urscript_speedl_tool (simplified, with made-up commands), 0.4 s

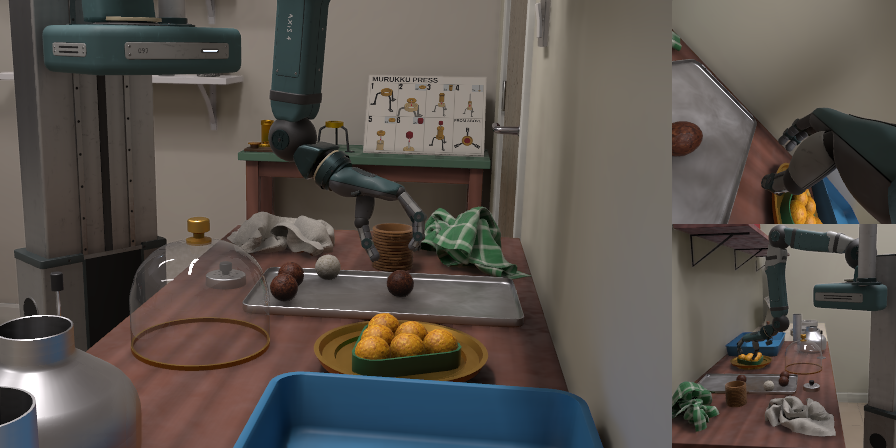R 92 305 1214, 25 92 -31, 90 -33 -27, 50, tips 15 14 125, 21 79 125, 4 80 126. Camera 419, 0 22 98, 100 -1 0

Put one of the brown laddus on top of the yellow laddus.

speedl(in_tool([0.205, -0.043, -0.020, -0.22, 0.43, 0.11]), a=5)
rq_move(121)
set_thumb([0.000, 0.000, 0.000])
set_index([0.000, 0.000, 0.000])
set_middle([0.000, 0.000, 0.000])
